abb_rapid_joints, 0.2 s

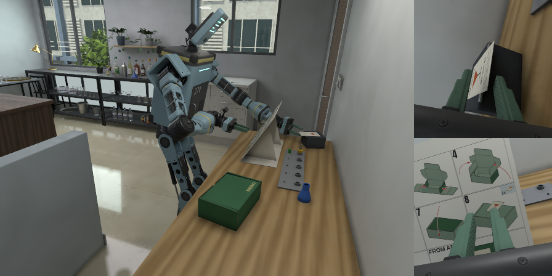R joints 51 45 -87 131 -38 -87 93, 428 -167 162, 98 -2 -18, -3 -100 -3, 21. L joints 58 25 -63 52 25 15 -53, 704 176 80, 86 -51 -11, -16 -5 -99, 32. Torso joints 503. Base. Camera 686 -1495 614, -32 88 -35, 94 35 2
T_ROB_R: MoveAbsJ [51.1,45.0,-87.2,131.5,-38.0,-87.3,92.5], vmax, fine, tool0;
T_ROB_R: g_MoveTo 21.0;
T_ROB_L: MoveAbsJ [58.0,25.2,-63.1,51.6,24.6,14.8,-53.0], vmax, fine, tool0;
T_ROB_L: g_MoveTo 31.6;
Set_torso [502.5];
Set_base [0.0,0.0,0.0];

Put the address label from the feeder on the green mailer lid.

T_ROB_R: MoveAbsJ [51.1,45.1,-87.2,131.4,-38.0,-87.2,92.5], vmax, fine, tool0;
T_ROB_L: MoveAbsJ [57.9,25.2,-62.9,51.8,24.6,14.7,-53.1], vmax, fine, tool0;
T_ROB_L: g_MoveTo 0.0;
Set_base [0.0,-0.2,0.0];
